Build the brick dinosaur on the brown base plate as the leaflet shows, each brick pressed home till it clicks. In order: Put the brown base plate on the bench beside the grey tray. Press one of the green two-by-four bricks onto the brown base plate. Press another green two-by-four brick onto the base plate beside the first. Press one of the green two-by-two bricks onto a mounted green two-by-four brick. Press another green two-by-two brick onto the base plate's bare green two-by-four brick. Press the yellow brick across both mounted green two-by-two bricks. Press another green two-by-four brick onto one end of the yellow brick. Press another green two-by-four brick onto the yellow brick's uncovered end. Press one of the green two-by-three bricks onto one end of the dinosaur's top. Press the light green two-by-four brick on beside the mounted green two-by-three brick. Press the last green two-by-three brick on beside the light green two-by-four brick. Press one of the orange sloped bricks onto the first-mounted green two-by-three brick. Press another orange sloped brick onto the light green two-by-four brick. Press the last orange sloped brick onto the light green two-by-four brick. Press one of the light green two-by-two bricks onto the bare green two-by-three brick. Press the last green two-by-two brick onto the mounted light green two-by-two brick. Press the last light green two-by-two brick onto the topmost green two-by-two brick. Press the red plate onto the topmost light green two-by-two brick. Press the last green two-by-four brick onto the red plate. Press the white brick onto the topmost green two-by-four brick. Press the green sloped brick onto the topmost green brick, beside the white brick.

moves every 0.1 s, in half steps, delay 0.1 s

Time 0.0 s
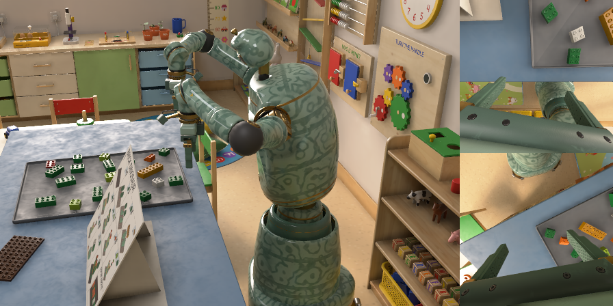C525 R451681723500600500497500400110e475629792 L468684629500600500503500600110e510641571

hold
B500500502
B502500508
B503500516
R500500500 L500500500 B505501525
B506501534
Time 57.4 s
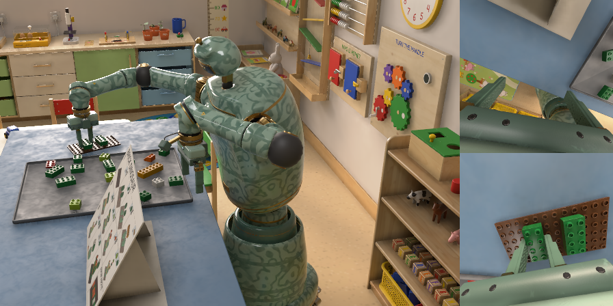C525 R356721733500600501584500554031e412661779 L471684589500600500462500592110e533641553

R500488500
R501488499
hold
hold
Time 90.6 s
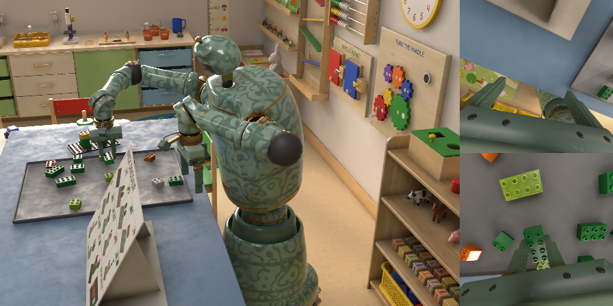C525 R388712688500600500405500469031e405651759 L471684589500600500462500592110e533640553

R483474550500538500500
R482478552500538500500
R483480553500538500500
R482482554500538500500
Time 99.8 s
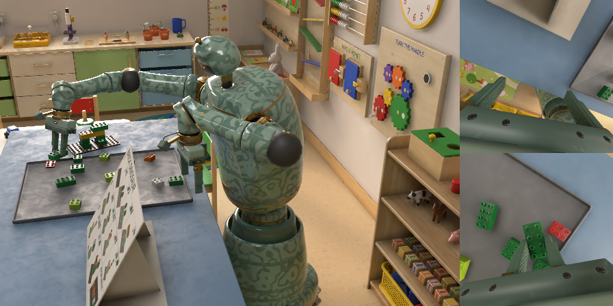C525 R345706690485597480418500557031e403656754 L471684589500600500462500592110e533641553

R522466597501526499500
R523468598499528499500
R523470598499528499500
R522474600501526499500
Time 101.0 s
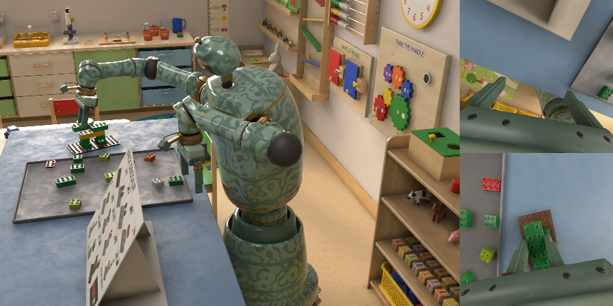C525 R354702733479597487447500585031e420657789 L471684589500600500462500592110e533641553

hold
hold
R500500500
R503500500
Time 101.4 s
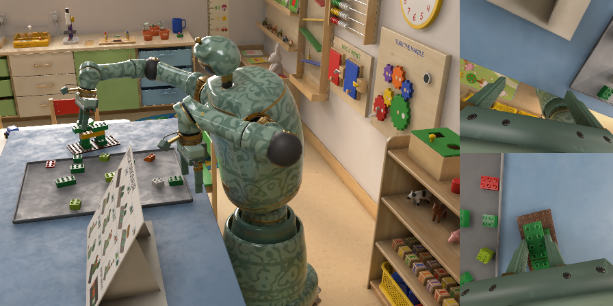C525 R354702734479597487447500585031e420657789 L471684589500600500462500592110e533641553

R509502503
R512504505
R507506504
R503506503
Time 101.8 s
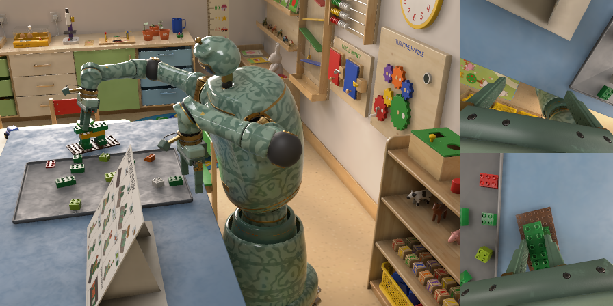C525 R355703734479597487447500585031e421657790 L471684589500600500462500592110e533641553

R504504501
hold
R504502498
R500506497
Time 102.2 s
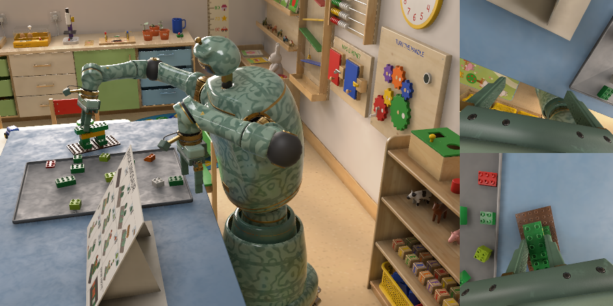C525 R356704734479597487447500585031e421658790 L471684589500600500462500592110e533641553

R499516499
R497524500
R497532500
R497530500
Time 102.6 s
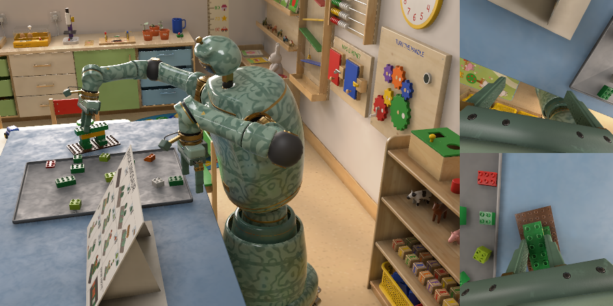C525 R356705734478597486447500585031e421658791 L471684589499600500462500592110e533641553

hold
R499518501
R500504503
R500498503
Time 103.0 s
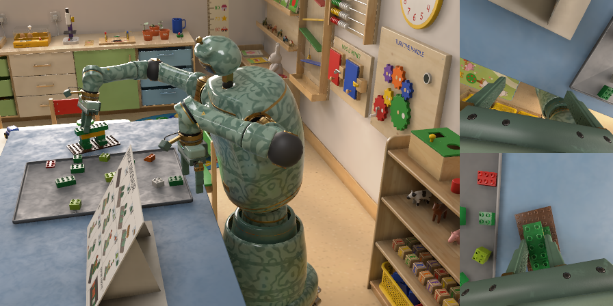C525 R356705734478597487447500585031e421659791 L471684589500600500462500592110e533641553

R501496501
R501496501
hold
hold
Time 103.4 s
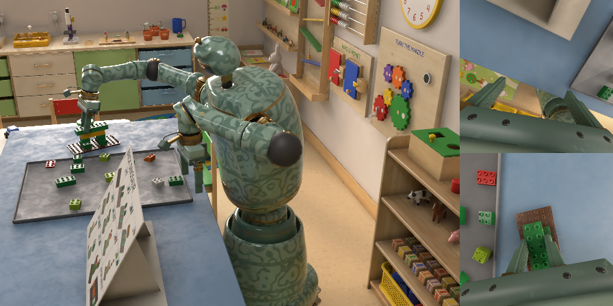C525 R355705734479597487447500585031e421658790 L471684589500600500462500592110e533641553

hold
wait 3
R500496500500500500514
hold
hold
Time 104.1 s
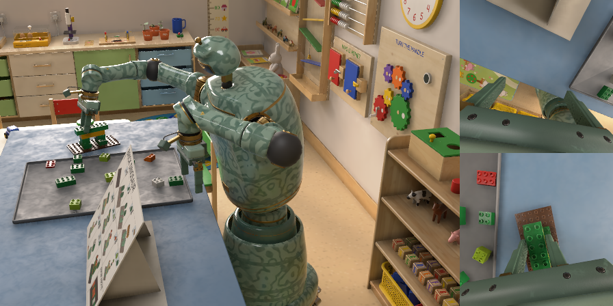C525 R355705734479597487447500585045e421658790 L471684589500600500462500592110e533641553

R503500500
R503490500
R503470500
R514460491
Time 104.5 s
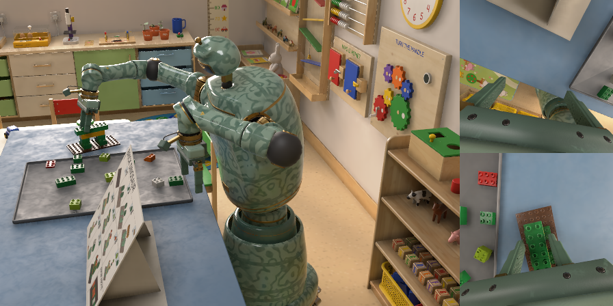C525 R356702734479597487447500585045e421657790 L471684589500600500462500592110e533641553

R532466475501504499500
R551478457504506496500
R569488441504508496500
R581496434503508494500
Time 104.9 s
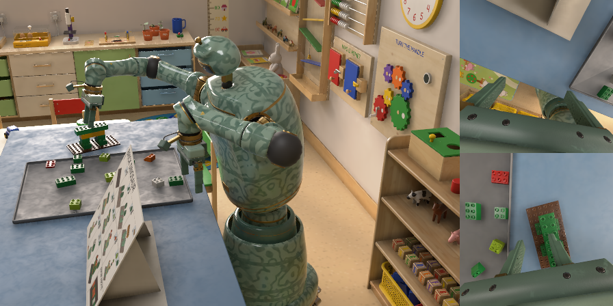C525 R365697726480597489450499587045e420655789 L471684589500600500462500592110e533641553

R585502432504508493500
R585508429504508493500e479484470
R585512429504508493500
R584512431501508493500
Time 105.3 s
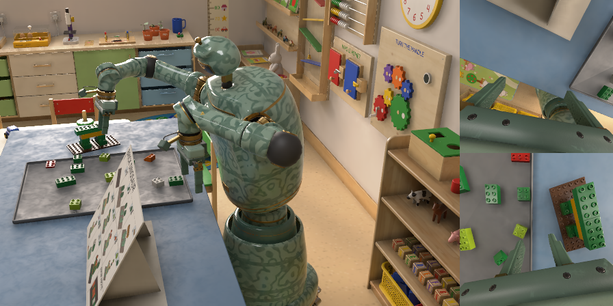C525 R382698711483598493456499590045e416653783 L471684589500600500462500592110e533641553

R584512431501508493500
R584514431503510494500
R584514428504510493500
R582516429503508491500
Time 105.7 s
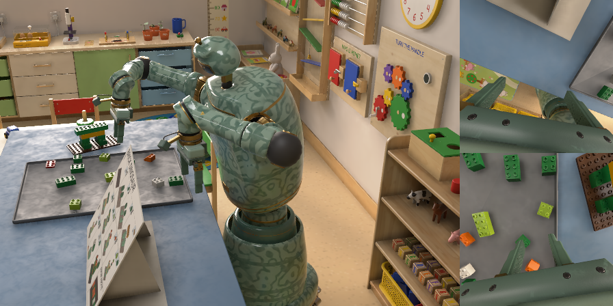C525 R400701697487599496462499592045e409652772 L471684589500600500462500592110e533641553

R582516429501508493500
R584516431501508493500
R584518431501508493500
R582520429501508493500
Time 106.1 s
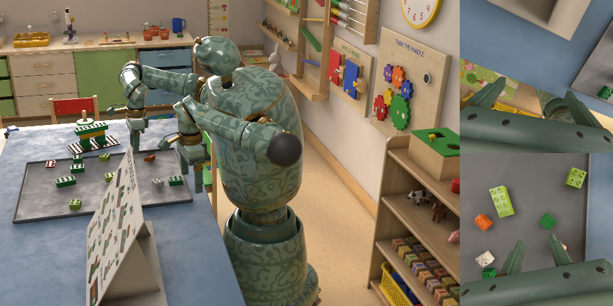C525 R417704682492600498467499595045e403653754 L471684589500600500462500592110e533641553

R581520431501508493500
R581520431501508493500
R582520429500508494500
R578522431500508494500
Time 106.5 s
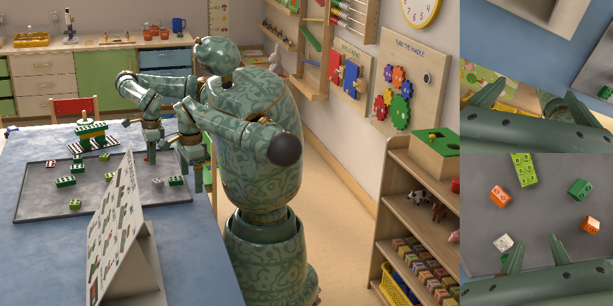C525 R434709667496600499473500596045e402657732 L471684589500600500462500592110e533641553

R574520435500508494500
R563518444500508494500
R551514457
R532510475500502497500
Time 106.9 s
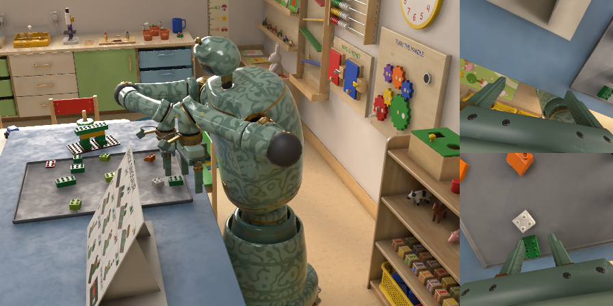C525 R448713656499600500478500598045e405661714 L471684589500600500462500592110e533641553

R514504488
hold
hold
hold
hold
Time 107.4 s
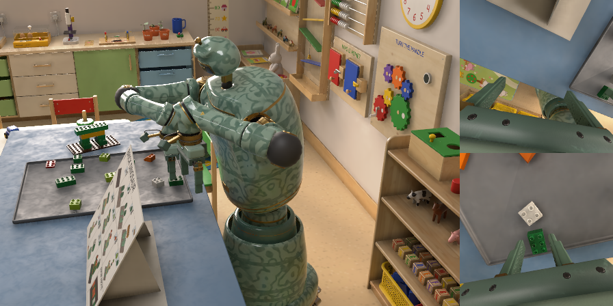C525 R450713654500600500478500598045e406662712 L471684589500600500462500592110e533641553

hold
R499500501
hold
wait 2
R504514501
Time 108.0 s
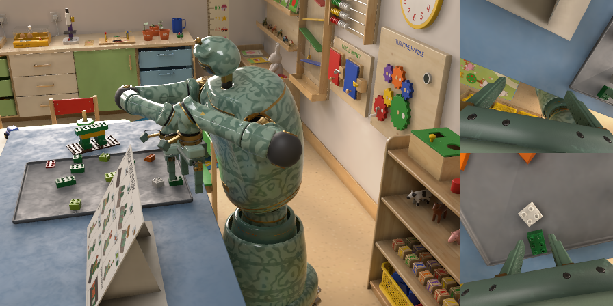C525 R449713654500600500478500598045e406662712 L471684589500600500462500592110e533641553

R504530501500498500500
R504534501
R501526501
R501514501
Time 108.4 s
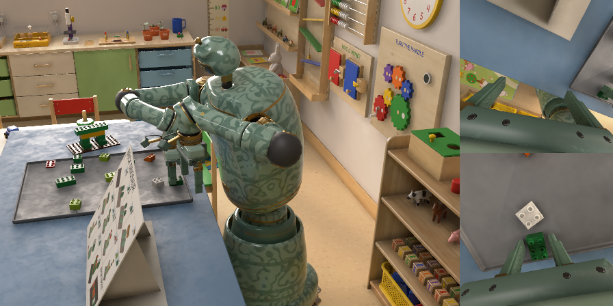C525 R450719654500600500477500597045e406666712 L471684589500600500462500592110e533641553

hold
hold
R500498500500500500460
R500498500500500500460
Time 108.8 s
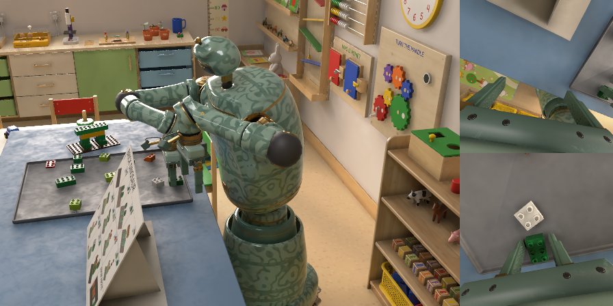C525 R450720654500600500477500597031e406666712 L471684589500600500462500592110e533641553

R500500500500500500469
R501500501
R501496501
R501476501
R497454506
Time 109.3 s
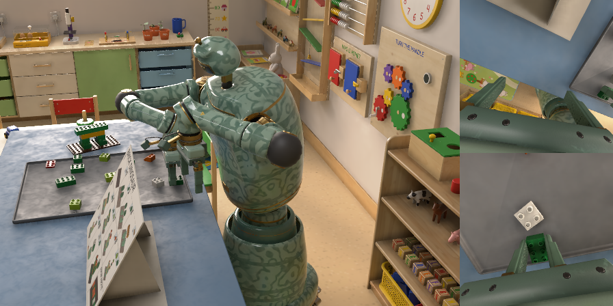C525 R450718654500600500477500597031e406665712 L471684589500600500462500592110e533641553

R482450525500498500500
R463458548500494500500
R446466570500492500500
R435472581500492500500
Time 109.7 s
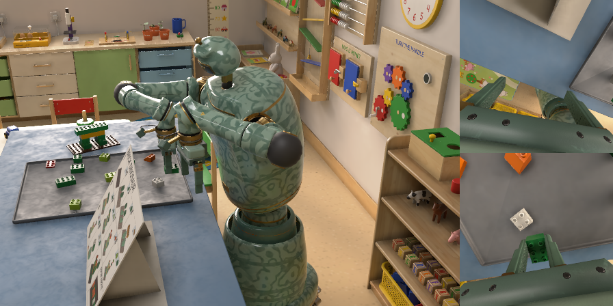C525 R443709663500600499474501597031e403659724 L471684589500600500462500592110e533641553

R431474586501492499500
R429476590503492500500
R429476590501490501500
R429478590500490500500
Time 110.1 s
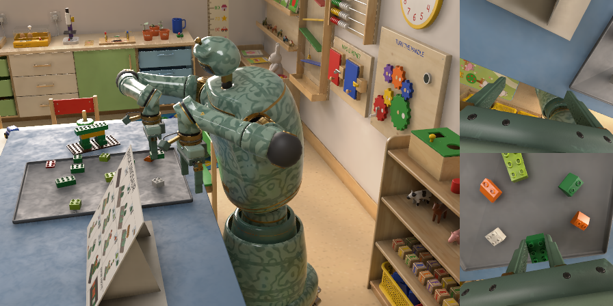C525 R428704681500600499468501595031e402655749 L471684589500600500462500592110e533641553

R429478590500490500500
R428480589501492501500
R429482587501492501500
R428482589501492499500
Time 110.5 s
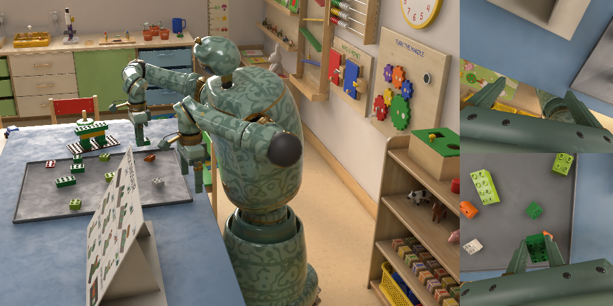C525 R413700699500600499462501593031e410653772 L471684589500600500462500592110e533641553

R427484590501490499500
R427484590501490501500
R428486589501490501500
R428488589501492501500
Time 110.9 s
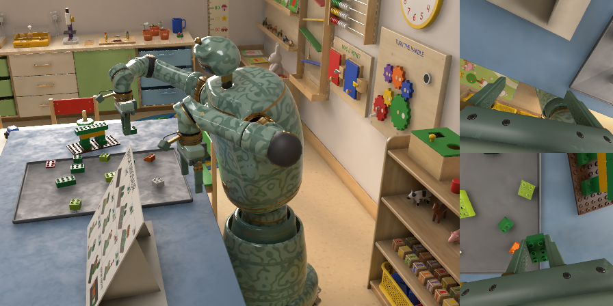C525 R398697718500600499456501590031e419653787 L471684589500600500462500592110e533641553

R427490590500492500500
R425492589501492501500
R429498584501492501500
R436506577501492501500
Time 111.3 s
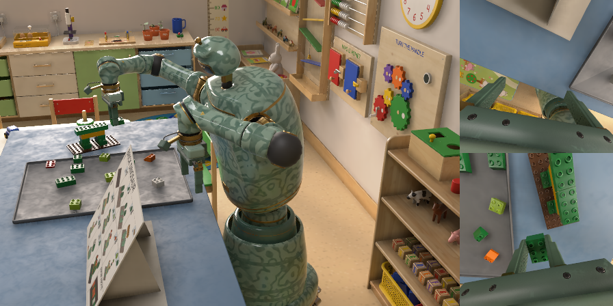C525 R383696736501600500451501587031e425654794 L471684589500600500462500592110e533641553

R447510563501492501500
R461510548
R478506526501498501500
hold
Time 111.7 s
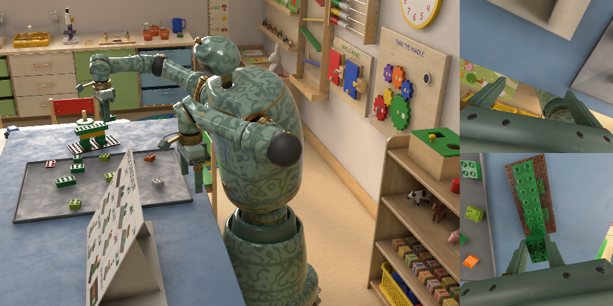C525 R374698746501600500447500585031e426655796 L471684589500600500462500592110e533641553

hold
hold
hold
R499506501
R497510500500498503500
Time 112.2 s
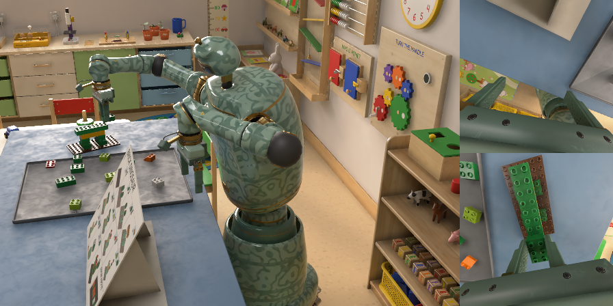C525 R374698746500600500447500585031e426655796 L471684589500600500462500592110e533641553

R499510501
R503506503
R504502498
R503502497
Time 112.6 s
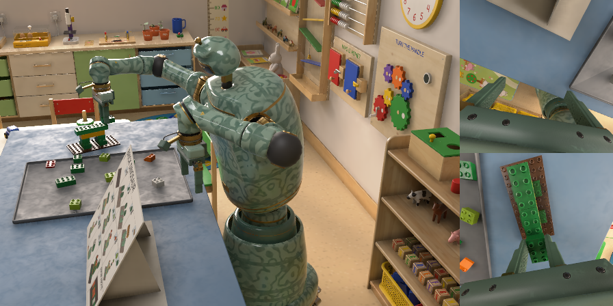C525 R374700747499600500446499584031e427656796 L471684589500600500462500592110e533641553

R501506499
R499510501
R499514501
R499514501
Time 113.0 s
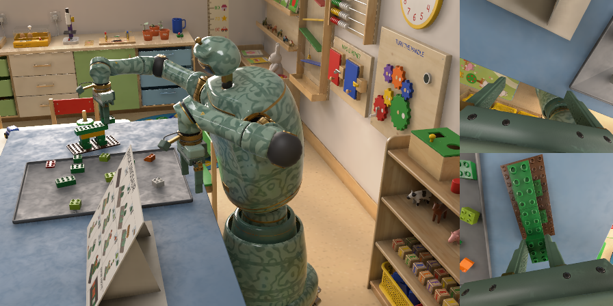C525 R374701746499600500446499584031e427656796 L471684589500600500462500592110e533641553

hold
hold
R500506503
R500500503
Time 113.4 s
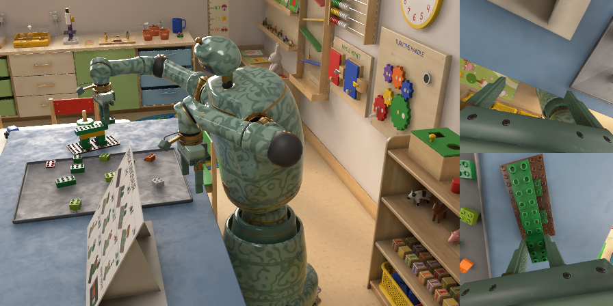C525 R374701746499600501447499584031e427656796 L471684589500600500462500592110e533641553

hold
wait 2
R500500500
R500500500500500500514
hold
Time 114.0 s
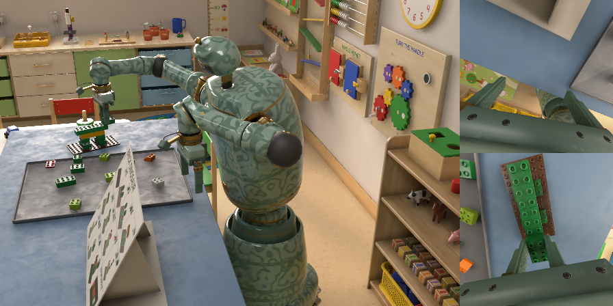C525 R374701746499600501446499584031e427656796 L471684589500600500462500592110e533641553

hold
hold
R503494500
R503478500
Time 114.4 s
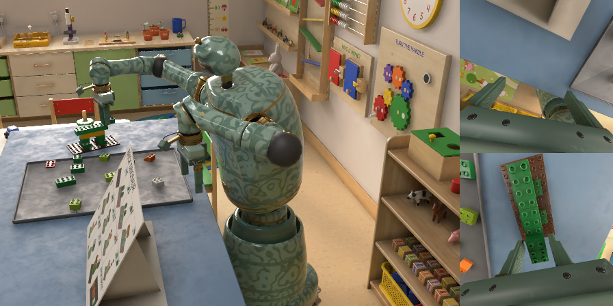C525 R374701746499600501446499584045e427656796 L471684589500600500462500592110e533641553

R503462494
R508462477500502500500
R514470453500504500500
R522482427501506499500e472478468
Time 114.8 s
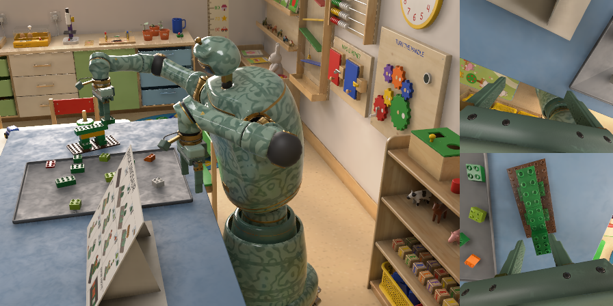C525 R375694742499600500448499585045e425654794 L471684589500600500462500592110e533641553

R528494408501506499500
R531506400500506500500
R530516397500506500500
R531522400500506500500
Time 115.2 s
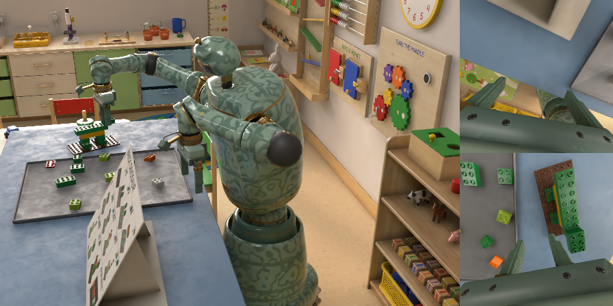C525 R381695721499600501451498587045e417651784 L471684589500600500462500592110e533641553

R531526400499506499500
R529528401497508500500
R528528400497508500500
R528528400500506500500
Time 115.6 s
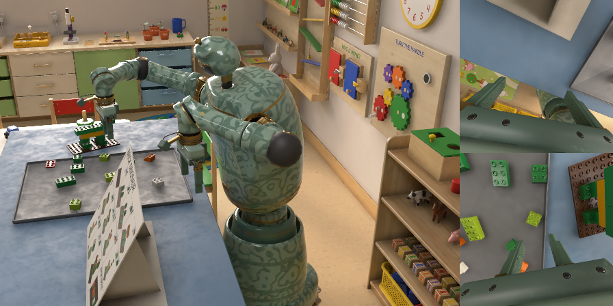C525 R387700700500600501456499590045e408653770 L471684589500600500462500592110e533641553

R529530401500506500500
R529532401499506501500
R528534403497508500500
R525534409
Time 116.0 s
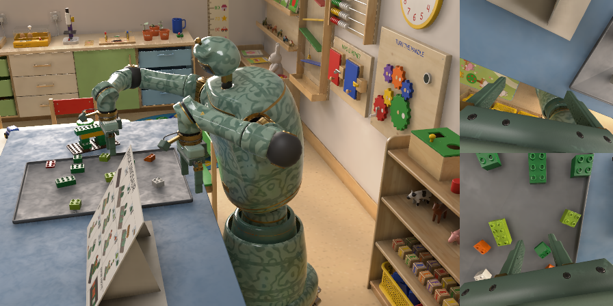C525 R394707680500600501460499592045e403656752 L471684589500600500462500592110e533641553

R523530417497506500500
R519524433
R514518450500504500500
R508510474
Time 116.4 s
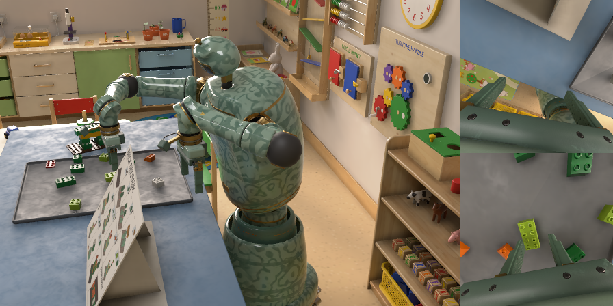C525 R398713665500600500463500593045e401660738 L471684589500600500462500592110e533641553

hold
hold
hold
R499516501
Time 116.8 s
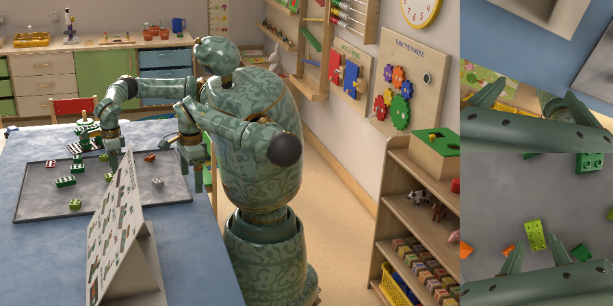C525 R398713664500600500464500593045e401660737 L471684589500600500462500592110e533641553

R497532500
R496534502
R499526501
R501514501
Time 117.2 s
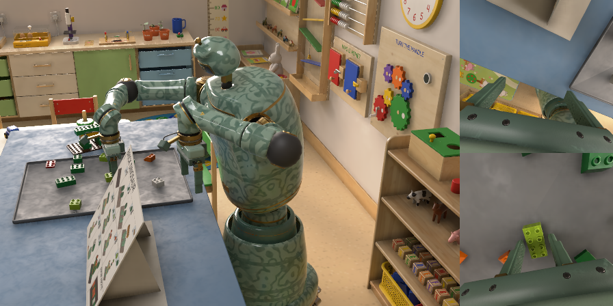C525 R397720664500600501464500593045e401664737 L471684589500600500462500592110e533641553

hold
hold
R501500501499500501460
R501500501499500501460
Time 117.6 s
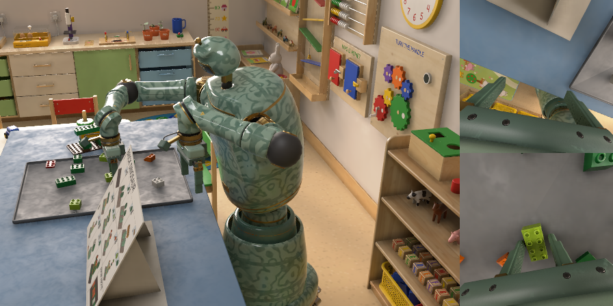C525 R398720664500600500464500593031e401664737 L471684589500600500462500592110e533641553

R500498500500500500469
hold
R501488501
R502468504
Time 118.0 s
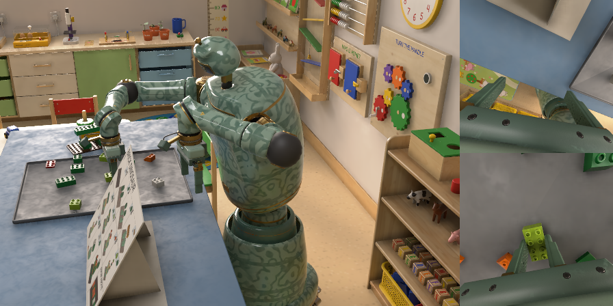C525 R397720664500600500464500593031e401664737 L471684589500600500462500592110e533641553

R494452519500498500500
R482448546500496500500
R467452573500494500500
R461456592499494499500
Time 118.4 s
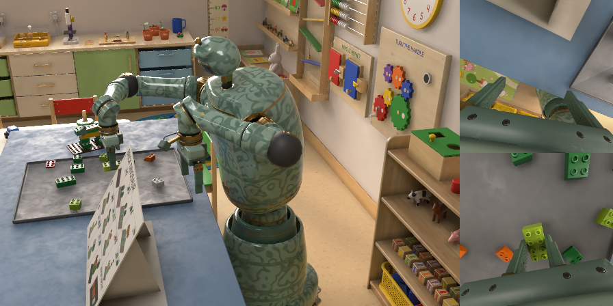C525 R393710673500600500461500592031e402658745 L471684589500600500462500592110e533641553

R458460598500494500500
R457464599500494500500
R457466599501492499500
R457466602501492499500
